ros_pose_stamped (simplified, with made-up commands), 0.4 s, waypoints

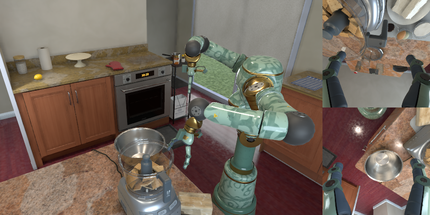R 296 43 434, 0 0 -100, 0 100 0, 83, tips 0 -49 96, 0 49 97. L 295 429 355, 32 17 -93, -68 72 -10, 78, tips 0 45 97, 0 -44 97. Camera 229 999 832, 18 -87 -47, -98 -21 1
right_pose: {position: {x: 0.2963, y: 0.0434, z: 0.4336}, orientation: {x: 0.000, y: -1.000, z: 0.001, w: 0.001}}
right_gripper: {position: 0.0832}
right_thumb: {thumb_x: 0.0000, thumb_y: -0.0495, thumb_z: 0.0965}
right_index: {index_x: 0.0000, index_y: 0.0490, index_z: 0.0969}
left_pose: {position: {x: 0.2952, y: 0.4287, z: 0.3554}, orientation: {x: -0.370, y: 0.911, z: 0.020, w: 0.183}}
left_gripper: {position: 0.0781}
left_thumb: {thumb_x: 0.0000, thumb_y: 0.0450, thumb_z: 0.0965}
left_index: {index_x: 0.0000, index_y: -0.0441, index_z: 0.0970}

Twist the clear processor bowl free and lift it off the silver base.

right_pose: {position: {x: 0.2835, y: 0.0239, z: 0.4332}, orientation: {x: 0.000, y: -1.000, z: 0.000, w: 0.001}}
left_pose: {position: {x: 0.3174, y: 0.4393, z: 0.2840}, orientation: {x: -0.373, y: 0.910, z: 0.016, w: 0.179}}
left_gripper: {position: 0.0670}
left_thumb: {thumb_x: 0.0000, thumb_y: 0.0395, thumb_z: 0.0966}
left_index: {index_x: 0.0000, index_y: -0.0375, index_z: 0.0971}
